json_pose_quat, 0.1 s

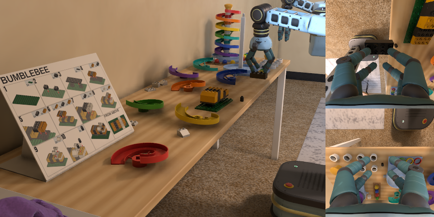R 304 -393 191, 2 1 -100, 0 100 1, 40, tips 18 -28 131, 19 28 131, -19 27 131, -19 -27 131. L 265 396 166, -1 -15 -99, 100 -6 0, 35, tips 19 24 131, 19 -27 131, -19 -14 129, -19 15 129. Base. Camera -67 2007 492, 41 -86 -30, -90 -43 0
{"right": {"position": [0.304, -0.393, 0.191], "rotation": [0.011, 0.001, 1.000, 0.004], "gripper": 0.040, "thumb": [0.018, -0.028, 0.131], "index": [0.019, 0.028, 0.131], "middle": [-0.019, 0.027, 0.131], "ring": [-0.019, -0.027, 0.131]}, "left": {"position": [0.265, 0.396, 0.166], "rotation": [0.052, 0.727, 0.682, -0.053], "gripper": 0.035, "thumb": [0.019, 0.024, 0.131], "index": [0.019, -0.027, 0.131], "middle": [-0.019, -0.014, 0.129], "ring": [-0.019, 0.015, 0.129]}, "base": [0.000, 0.000, 0.000]}

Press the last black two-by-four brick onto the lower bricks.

{"right": {"position": [0.307, -0.394, 0.189], "rotation": [0.009, 0.001, 1.000, 0.004], "gripper": 0.039}, "left": {"position": [0.268, 0.395, 0.165], "rotation": [0.050, 0.727, 0.682, -0.054], "gripper": 0.020, "thumb": [0.019, 0.018, 0.130], "index": [0.019, -0.017, 0.129]}, "base": [0.049, 0.000, -0.001]}
